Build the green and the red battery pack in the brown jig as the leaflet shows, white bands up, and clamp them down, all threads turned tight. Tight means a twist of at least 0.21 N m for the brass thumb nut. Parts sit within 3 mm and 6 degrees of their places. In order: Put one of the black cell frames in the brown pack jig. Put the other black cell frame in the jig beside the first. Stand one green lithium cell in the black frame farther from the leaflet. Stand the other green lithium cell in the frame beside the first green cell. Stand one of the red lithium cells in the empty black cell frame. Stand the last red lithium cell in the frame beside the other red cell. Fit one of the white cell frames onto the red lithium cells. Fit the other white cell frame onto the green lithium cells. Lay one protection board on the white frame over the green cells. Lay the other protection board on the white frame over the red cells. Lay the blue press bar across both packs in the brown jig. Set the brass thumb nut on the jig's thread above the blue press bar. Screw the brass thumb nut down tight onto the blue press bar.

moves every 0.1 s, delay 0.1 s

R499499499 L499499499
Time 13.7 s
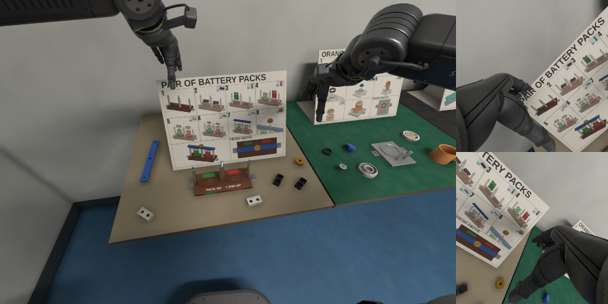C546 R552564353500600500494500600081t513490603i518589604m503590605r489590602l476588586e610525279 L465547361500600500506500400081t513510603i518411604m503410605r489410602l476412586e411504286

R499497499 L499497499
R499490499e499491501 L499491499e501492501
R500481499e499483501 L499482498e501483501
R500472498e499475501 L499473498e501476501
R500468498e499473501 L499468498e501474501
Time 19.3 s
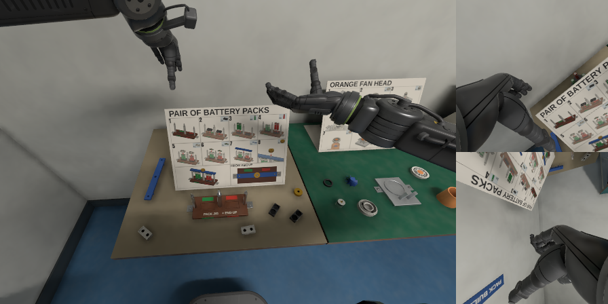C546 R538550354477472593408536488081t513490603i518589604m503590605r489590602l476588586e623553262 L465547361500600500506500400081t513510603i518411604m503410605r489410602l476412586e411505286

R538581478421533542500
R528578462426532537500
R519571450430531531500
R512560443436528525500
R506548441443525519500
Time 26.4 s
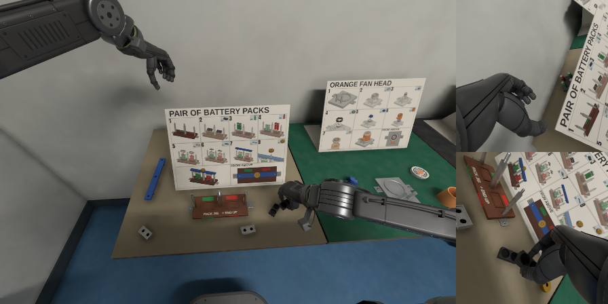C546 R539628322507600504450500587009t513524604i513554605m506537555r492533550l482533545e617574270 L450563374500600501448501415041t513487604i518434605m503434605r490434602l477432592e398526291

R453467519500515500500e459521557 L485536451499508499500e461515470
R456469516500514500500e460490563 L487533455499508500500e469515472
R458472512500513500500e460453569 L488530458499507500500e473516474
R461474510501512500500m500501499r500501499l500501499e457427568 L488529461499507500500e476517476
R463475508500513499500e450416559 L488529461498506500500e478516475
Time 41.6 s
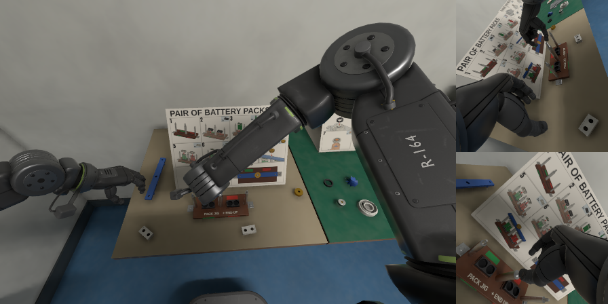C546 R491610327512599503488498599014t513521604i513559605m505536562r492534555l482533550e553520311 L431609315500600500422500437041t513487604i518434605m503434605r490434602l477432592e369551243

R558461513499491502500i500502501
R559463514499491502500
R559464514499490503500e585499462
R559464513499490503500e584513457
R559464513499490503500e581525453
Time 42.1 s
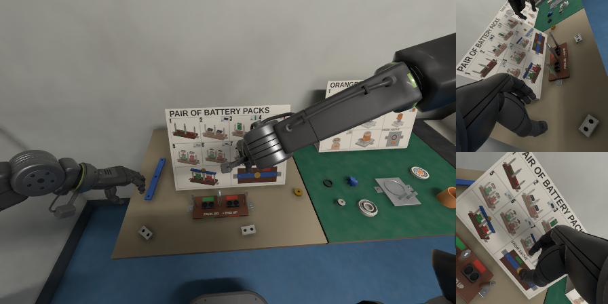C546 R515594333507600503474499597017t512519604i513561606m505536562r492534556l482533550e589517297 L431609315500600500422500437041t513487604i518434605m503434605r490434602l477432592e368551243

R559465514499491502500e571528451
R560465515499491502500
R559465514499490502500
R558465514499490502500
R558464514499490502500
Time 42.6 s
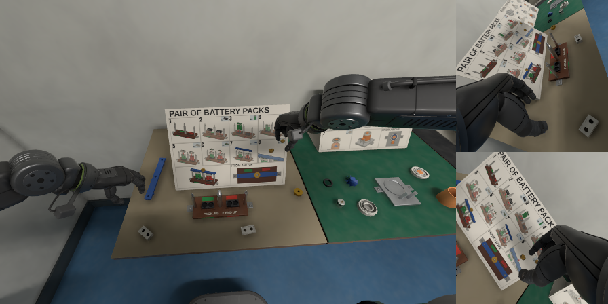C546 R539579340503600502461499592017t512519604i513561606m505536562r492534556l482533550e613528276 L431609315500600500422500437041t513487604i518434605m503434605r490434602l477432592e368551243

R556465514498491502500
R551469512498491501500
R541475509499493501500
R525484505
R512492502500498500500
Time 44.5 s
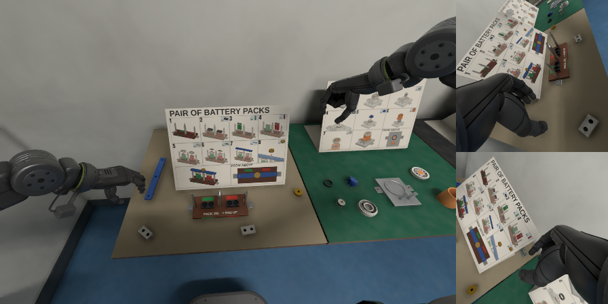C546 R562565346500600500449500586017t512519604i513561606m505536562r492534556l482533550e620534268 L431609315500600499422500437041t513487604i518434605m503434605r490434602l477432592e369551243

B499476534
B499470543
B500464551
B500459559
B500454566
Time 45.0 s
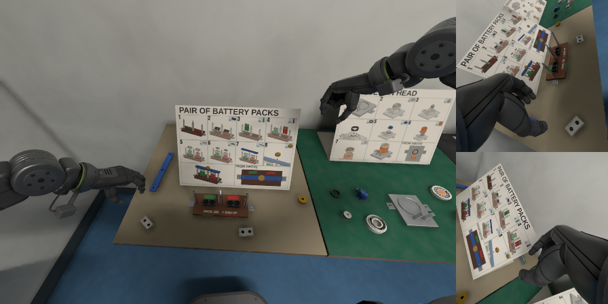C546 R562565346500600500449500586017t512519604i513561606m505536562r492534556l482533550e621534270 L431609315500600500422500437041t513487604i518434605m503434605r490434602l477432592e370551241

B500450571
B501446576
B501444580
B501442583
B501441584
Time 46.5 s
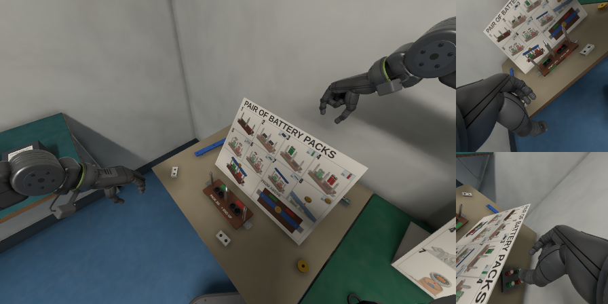C546 R562565346499600500449500586017t512519604i513561606m505536562r492534556l482533550e620534269 L430609315500600500422500437041t513487604i518434605m503434605r490434602l477432592e368551242

B499481527
B499488518
B500495508
hold
hold
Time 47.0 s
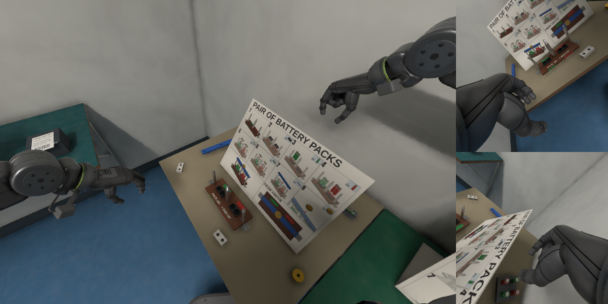C546 R562565346499600500449500586017t512519604i513561606m505536562r492534556l482533550e619534267 L430609315500600500422500437041t513487604i518434605m503434605r490434602l477432592e367551244

hold
hold
hold
R508514504500497500500 L508500511500505500500
R515529510500494500500 L514501525500510500500
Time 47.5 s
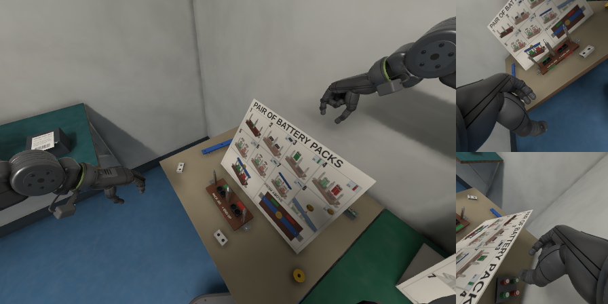C546 R562565346499600500449500586017t512519604i513561606m505536562r492534556l482533550e619534267 L431609315500600500422500437041t513487604i518434605m503434605r490434602l477432592e368550245

R523546516500492500500 L522502540500516500500
R528555519500492500500 L527503549500519500500
R529560519500493500500 L531502553501521500500
R528562517501495499500 L532502553501521500500
R527563515501497499500 L532502553501521500500e539502565
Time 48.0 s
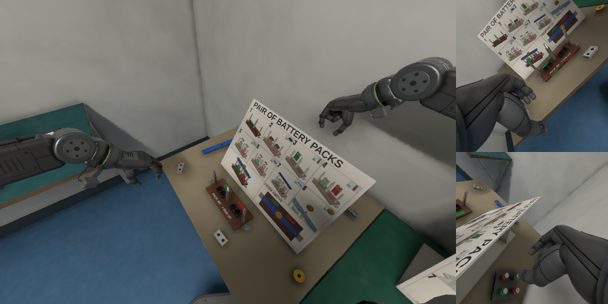C546 R571583352499600499440500580017t512519604i513561606m505536562r492534556l482533550e620540268 L439610330500600499410499456041t513487604i518434605m503434605r490434602l477432592e374547266

R525563513501498499500 L531502553501521500500
R522565511 L531502554502522500500
R517565509 L530502552502521499500
R511560506 L527502546501519499500
R506550502501500500500 L522501537501515500500
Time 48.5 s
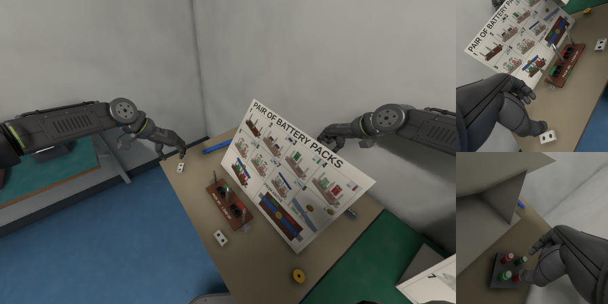C546 R581614358500600499438501578017t512519604i513561606m505536562r492534556l482533550e618548274 L454611356500600499401500489041t513487604i518434605m503434605r490434602l477432592e397552295

R502532500 L514501522501510500500
L506500510
hold
R498499498
hold
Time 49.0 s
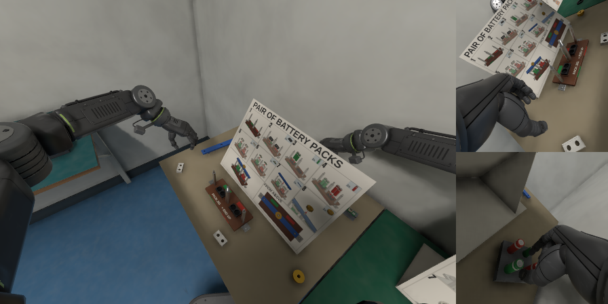C546 R583625359500600500438500578017t512519604i513561606m505536562r492534556l482533550e617551276 L459612364500600500400500501041t513487604i518434605m503434605r490434602l477432592e405554300

hold
hold
hold
R498498499 L498500498
L497500498
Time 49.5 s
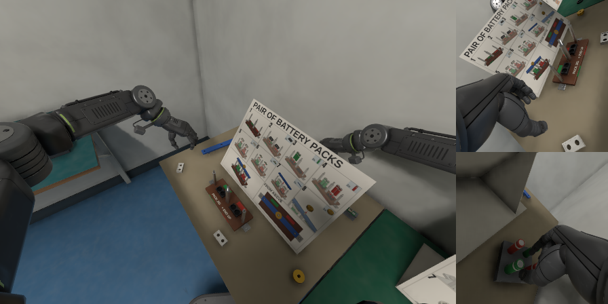C546 R583625359500600500438500578017t512519604i513561606m505536562r492534556l482533550e617551276 L459612364500600500400500501041t513487604i518434605m503434605r490434602l477432592e405554300

hold
hold
hold
R499507499
R499515499
R499521499
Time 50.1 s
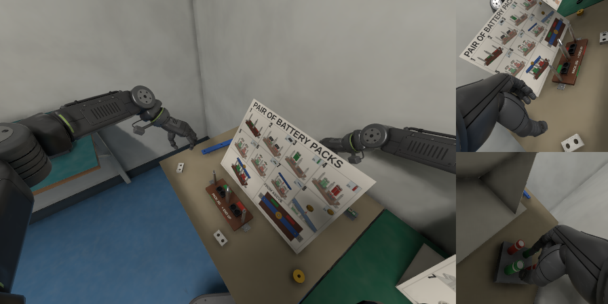C546 R582626359500600500438500578017t512519604i513561606m505536562r492534556l482533550e617552277 L458612364500600500400500500041t513487604i518434605m503434605r490434602l477432592e405554300

R499519500
R499513499
hold
hold
Rt500503500i500496499
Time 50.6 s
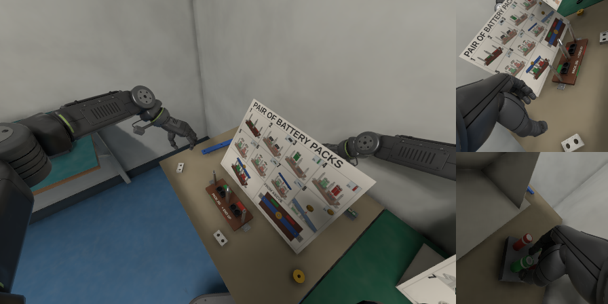C546 R582632359500600500438500578017t512519604i513561606m505536562r492534556l482533550e616554278 L458612364500600500400500501041t513487604i518434605m503434605r490434602l477432592e405554300

R499499499t500505500i500494499
Ri500495500
Rt500504500i500497500
Rt500503500i500496500
Rt500503500i500496500
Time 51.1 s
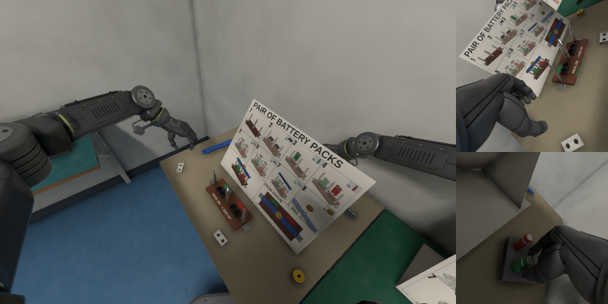C546 R582632359500600500438500578009t513524604i513555605m505536562r492534556l482533550e616554278 L458612364500600500400500501041t513487604i518434605m503434605r490434602l477432592e405554300

Rt500504500i500496500
Rt500504499i500497499r500500499
Rt501508497i501493497m500500498r500500498l500500498
Rt501511496i502490496m500500497r500500497
R499496499i502490497l501500498e499495503
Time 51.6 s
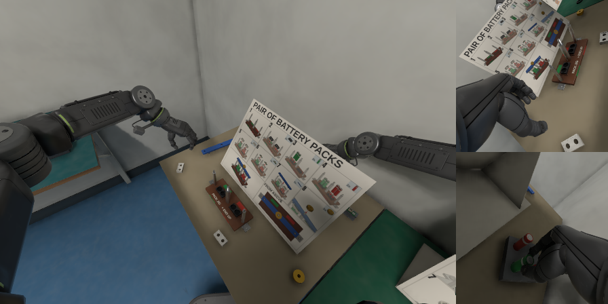C546 R582632359500600500438500578006t513526604i513553605m505537561r492534554l482533548e616554278 L458612364500600500400500501041t513487604i518434605m503434605r490434602l477432592e405554300

R499482499t501511497i502489497m500500497r500500498l501500498 Le502498501
R499464499r500500498
R498446498m500500497r500500498l500500498
R496436497500501499500t501511497i501488496r500500498l500500498
R493430497500503500500t501512497m500500497r500500498
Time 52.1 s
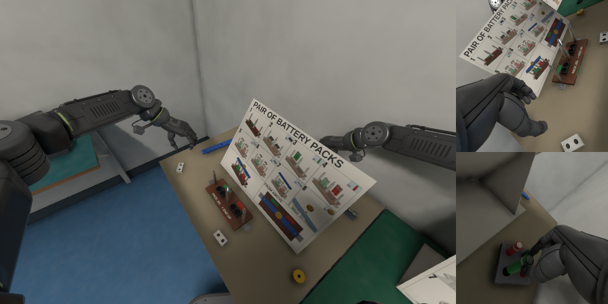C546 R582617359500600500438500578005t513527604i513552605m506537556r492533551l483533546e618548274 L458612364500600500400500501041t513487604i518434605m503434605r490434602l477432592e405553300

R491429496500505500500r500500498l500501498
R488429495499506500500t501512496m500500498r500500498e502481492
R486429495499507500500e500480495
R481431494499508500500e498479498
R476433493500509500500m500501499r499501499l500501499e496479501
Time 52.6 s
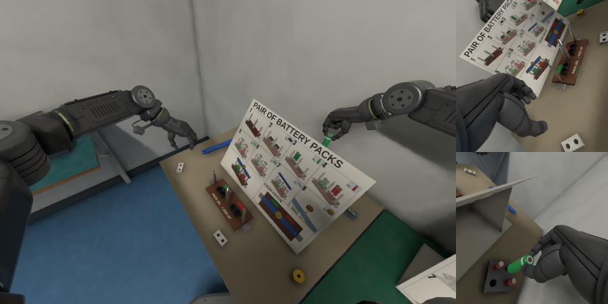C546 R578591358500600500444500583005t513527604i513552605m506537554r492533549l482534544e619542270 L458612364500600500400500501041t513487604i518434605m503434605r490434602l477432592e405553300

R468436492500510500500
R462439491500511500500
R455445490500512500500
R448453489499513500500r500501499
R441464487500514500500e477464520
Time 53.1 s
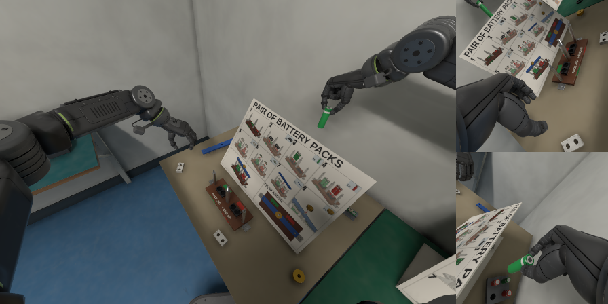C546 R561563354500600500460500592006t513527604i513552605m506538553r491534548l482535543e615530273 L458612364500600500400500501041t513487604i518434605m503434605r490434602l477432592e405553300

R437476486500515500500e472463522
R435494484500515500500e469466524
R436511484500515500500e466472527
R439527484500514501500e464478530
R443537485500514501500
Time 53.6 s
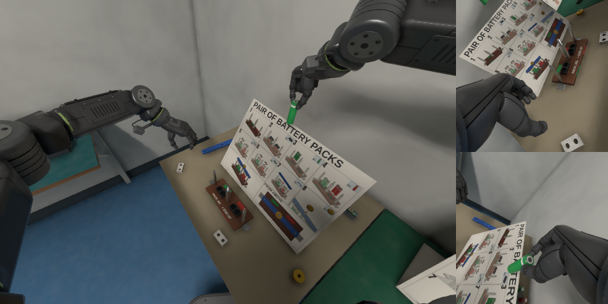C546 R537560349501600500479500598006t513527604i513552605m506538553r491535547l482535543e606518281 L458612364500600500400500501041t513487604i518434605m503434605r490434602l477432592e405553301

R446542484500513501500
R448545484500513501500
R450547484500513501500
R452549484501514501500e442501536
R455551483501515501500e437506534
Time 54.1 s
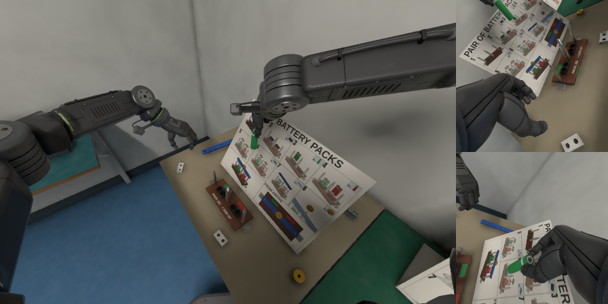C546 R514579343501600499498501600006t513527604i513552605m506538553r491535547l482535543e587514296 L458612364500600500400500501041t513487604i518434605m503434605r490434602l477432592e405553300

R458553483501516501500e431505529
R462556483500515500500e432513527
R467559485500514500500e436522524
R474562487500512500500
R481563490500509501500
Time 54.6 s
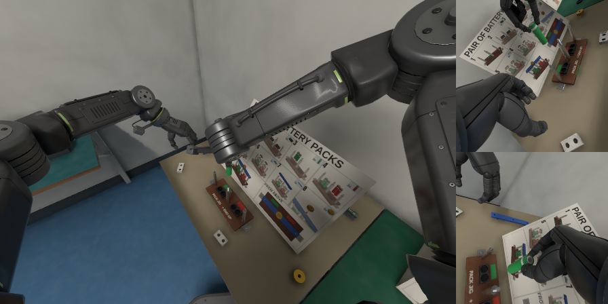C546 R497606336501600500522500598006t513527604i513552605m506538553r491535547l482535543e555520311 L458612364500600500400500501041t513487604i518434605m503434605r490434602l477432592e406553300

R489559493500506501500
R495550495e480537511
R499532497e488523506
hold
R501504499 L501499498
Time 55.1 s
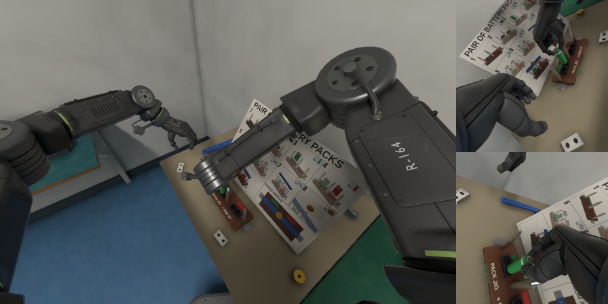C546 R493624334500600499527501596006t513527604i513552605m506538553r491535547l482535543e546533315 L458612364500600500400500501041t513487604i518434605m503434605r490434602l477432592e406553300

hold
hold
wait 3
R502499499
hold
hold
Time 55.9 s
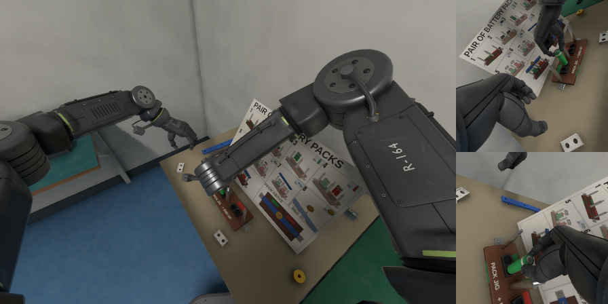C546 R493625335500600500527500596006t513527604i513552605m506538553r491535547l482535543e546534315 L458612364500600500400500501041t513487604i518434605m503434605r490434602l477432592e406553300

hold
R501499499
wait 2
R502504499501500500500
R502508499
R502513499
R501513499
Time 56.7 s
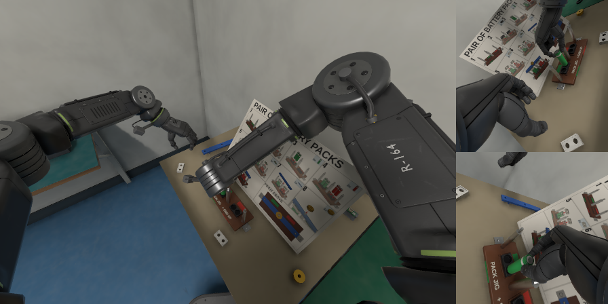C546 R494627335500600500527500596006t513527604i513552605m506538553r491535547l482535543e546536316 L458612364500600500400500501041t513487604i518434605m503434605r490434602l477432592e406553300

R501509499
R501504499
hold
hold
Rt500509497i502491497r500501500
Rt500503499i501497499
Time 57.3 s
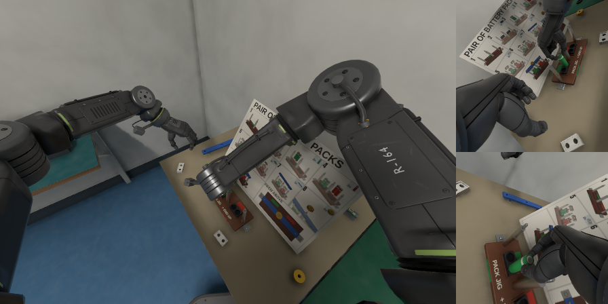C546 R494630335500600500527500596006t513527604i513552605m506538553r491535547l482535543e545538316 L458612364500600500400500501041t513487604i518434605m503434605r490434602l477432592e406553300

Rt500499500i500501500r500499500
Rt500499500i499501500r500499500
R501500499t500498500i499502500
Rt500498500i500502500
Rt500497500i500503500
